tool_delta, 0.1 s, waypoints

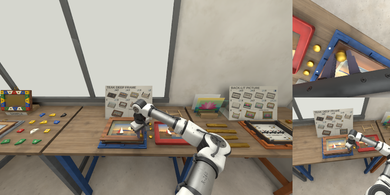R -36 547 451, 0 100 -1, -74 -1 -67, 26. Base. Camera 627, 0 51 86, 100 0 0

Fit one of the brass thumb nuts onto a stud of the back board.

R500500506500500500495 B500501500
